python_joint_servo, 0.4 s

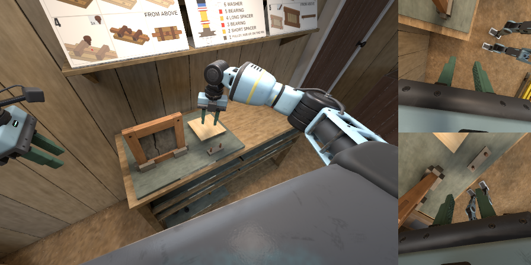R joints 85 36 -71 79 83 -96 66, 535 -233 246, -3 10 -99, -43 -90 -8, 42. L joints 85 52 -56 112 -84 102 -20, 415 228 365, 5 -23 -97, -98 -19 0, 34. Torso joints 512. Base. Head -20 45. Camera 96 -28 659, 67 -24 -71, -34 -94 0
right.servo_j([1.491, 0.636, -1.247, 1.376, 1.445, -1.669, 1.148])
right.gripper.move(0.042)
left.servo_j([1.490, 0.904, -0.974, 1.960, -1.469, 1.776, -0.342])
left.gripper.move(0.034)
torso.move(0.512)
base.move(0.000, 0.000, 0.000)
head.move(-0.349, 0.784)

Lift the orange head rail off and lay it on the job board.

right.servo_j([1.561, 0.546, -1.214, 1.341, 1.511, -1.712, 1.519])
right.gripper.move(0.048)
left.servo_j([1.487, 0.904, -0.976, 1.958, -1.470, 1.774, -0.345])
head.move(-0.347, 0.784)
